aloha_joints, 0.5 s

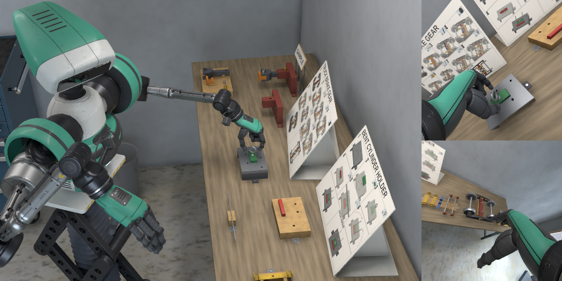R joints 52 78 -6 104 81 -101 15, 406 -436 487, 0 0 -100, 100 0 0, 96, tips 15 -12 123, 21 106 124, 4 106 125, -13 107 122, -28 104 102. L joints -26 51 22 109 42 -57 22, 394 483 90, 0 -1 -100, -96 -28 0, 24, tips 15 -20 124, 15 -74 125, 7 -43 73, -10 -41 63, -22 -39 57. Torso joints 385. Base. Camera 937 -1314 1425, -30 77 -57, 94 34 -4
[-0.457, 0.892, 0.387, 1.904, 0.733, -0.988, 0.378, 0.25, 0.015, -0.020, 0.124, 0.015, -0.074, 0.125, 0.007, -0.043, 0.073, -0.010, -0.041, 0.063, -0.022, -0.039, 0.057, 0.915, 1.365, -0.107, 1.809, 1.412, -1.765, 0.260, 1.00, 0.015, -0.012, 0.123, 0.021, 0.106, 0.124, 0.004, 0.106, 0.125, -0.013, 0.107, 0.122, -0.028, 0.104, 0.102, 0.385, 0.000, 0.000, 0.000]

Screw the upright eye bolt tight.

[-0.047, 0.640, 0.124, 1.876, 0.033, -1.664, 1.281, 0.14, 0.015, -0.028, 0.125, 0.015, -0.066, 0.126, 0.007, -0.043, 0.073, -0.010, -0.041, 0.066, -0.021, -0.039, 0.060, 0.918, 1.364, -0.109, 1.808, 1.411, -1.766, 0.260, 1.00, 0.015, -0.012, 0.123, 0.021, 0.106, 0.124, 0.004, 0.106, 0.125, -0.013, 0.107, 0.122, -0.028, 0.104, 0.102, 0.385, 0.000, 0.000, 0.000]
